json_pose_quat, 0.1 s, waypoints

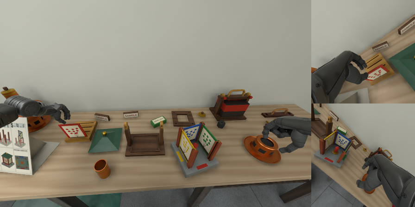R 400 -337 304, -1 -1 -100, 91 42 -1, 25, tips 15 19 124, 15 75 125, 6 43 74, -10 40 66, -21 39 59. L 437 602 191, 5 2 -100, -96 -28 -5, 15, tips 15 -32 124, 23 -62 125, 7 -62 125, -10 -40 66, -22 -40 59. Base. Camera 79 18 660, 78 16 -61, 20 -98 0
{"right": {"position": [0.400, -0.337, 0.304], "rotation": [0.000, 0.538, 0.843, -0.005], "gripper": 0.025, "thumb": [0.015, 0.019, 0.124], "index": [0.015, 0.075, 0.125], "middle": [0.006, 0.043, 0.074], "ring": [-0.010, 0.040, 0.066], "little": [-0.021, 0.039, 0.059]}, "left": {"position": [0.437, 0.602, 0.191], "rotation": [0.023, -0.800, 0.599, -0.014], "gripper": 0.015, "thumb": [0.015, -0.032, 0.124], "index": [0.023, -0.062, 0.125], "middle": [0.007, -0.062, 0.125], "ring": [-0.010, -0.040, 0.066], "little": [-0.022, -0.040, 0.059]}, "base": [0.000, 0.000, 0.000]}

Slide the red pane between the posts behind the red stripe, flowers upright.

{"right": {"position": [0.400, -0.337, 0.303], "rotation": [-0.001, 0.538, 0.843, 0.000], "thumb": [0.014, 0.019, 0.123], "middle": [0.006, 0.044, 0.073], "little": [-0.021, 0.040, 0.059]}, "left": {"position": [0.438, 0.600, 0.191], "rotation": [0.021, -0.798, 0.601, -0.015], "index": [0.023, -0.061, 0.125], "little": [-0.021, -0.040, 0.059]}}
